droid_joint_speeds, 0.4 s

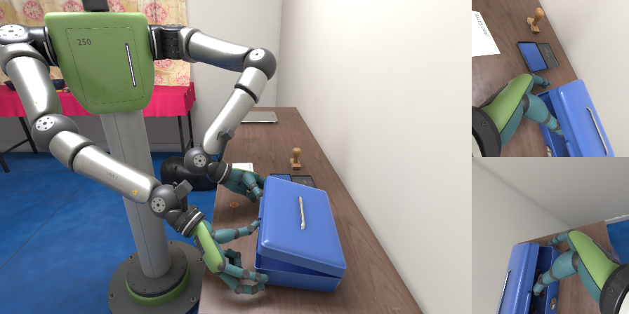R joints 58 -11 -79 33 31 -12 134, 710 229 58, 23 94 -24, 84 -32 -45, 96, tips 17 -16 120, 23 93 127, 6 105 125, -10 40 67, -21 39 60. L joints 82 35 -125 96 -140 99 65, 558 348 61, 83 44 -34, 56 -72 42, 96, tips 13 13 122, 23 -102 125, 6 -104 125, -10 -40 66, -22 -39 60. Camera 1035 54 481, -82 33 -47, 38 93 -1

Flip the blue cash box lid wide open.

[-0.01, 0.53, 0.11, 0.79, -0.05, -0.31, 0.04, 0.00, -0.007, 0.008, 0.005, 0.003, 0.026, -0.007, 0.003, 0.003, -0.001, 0.000, 0.000, 0.000, 0.000, 0.000, 0.000, 0.17, 0.07, -0.01, 0.07, 0.06, 0.19, -0.15, 0.00, 0.003, -0.001, 0.000, 0.000, 0.000, 0.000, 0.002, -0.004, -0.002, 0.000, 0.000, 0.000, 0.000, 0.000, 0.000]
